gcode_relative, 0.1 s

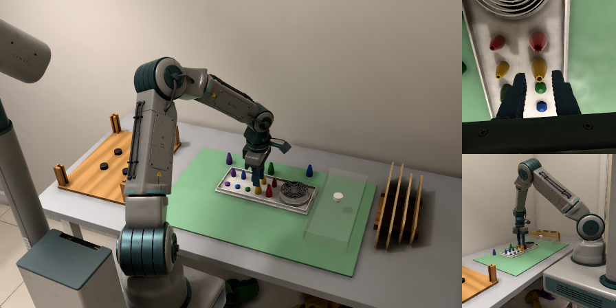R 565 -51 71, 0 0 -100, -100 -6 0, 28. Base. Camera -516 -505 1026, 72 36 -59, 42 -90 -4

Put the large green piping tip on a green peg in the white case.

G91 G1 X19.0 Y0.2 Z5.5
